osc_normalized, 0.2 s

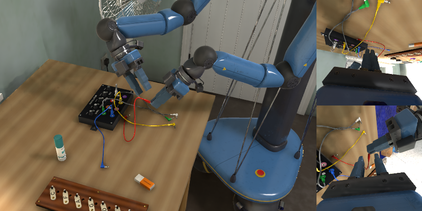R 633 -25 148, -21 66 -72, -45 58 67, 32. L 606 17 107, 66 -22 -72, 37 93 5, 2. Camera 1107 792 867, -42 -64 -64, -85 53 3

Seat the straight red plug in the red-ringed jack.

[0.022, 0.081, -0.066, 0.018, 0.038, 0.000, 0.33, 0.003, -0.001, -0.013, -0.043, -0.118, 0.000, 1.00]
